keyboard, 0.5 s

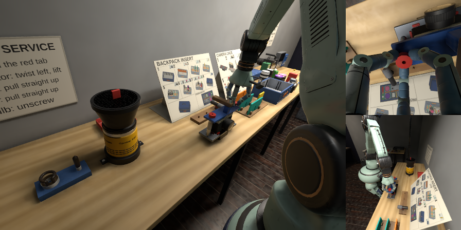R 297 319 644, 0 100 0, -100 0 7, 20, tips 0 -17 146, 16 9 146, -16 11 145. Base. Camera 1278, 4 53 85, 100 -7 0

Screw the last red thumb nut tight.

> s1 e60 x15
